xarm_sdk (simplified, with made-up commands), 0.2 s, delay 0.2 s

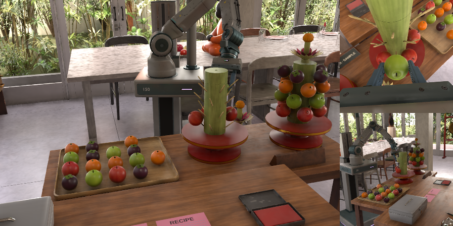R 478 279 219, 63 -20 -75, -30 -96 0, 50. Base. Camera 1686 184 590, -93 -8 -37, -8 100 -2
arm.set_servo_cartesian([478.1, 279.5, 219.1, 179.8, -41.1, -17.1])
arm.set_gripper_position(390)
base.move(0.0, 0.0, 0.0)

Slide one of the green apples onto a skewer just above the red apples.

arm.set_servo_cartesian([493.1, 275.0, 204.0, 179.8, -41.0, -17.0])
arm.set_gripper_position(361)
